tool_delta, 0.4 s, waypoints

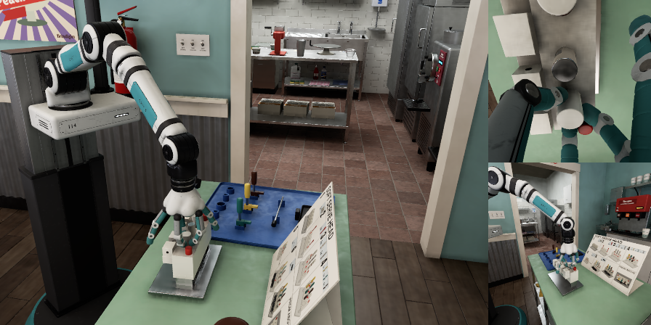R -144 617 933, 1 100 -2, 38 -2 -93, 19, tips 0 -17 146, 91 -30 145, 11 15 145, -10 14 145, -89 -29 145. Camera 756, 0 39 92, 100 -1 0

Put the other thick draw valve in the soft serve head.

R500500500501500500504t500497500i500500500m501502500r499502500l500500500
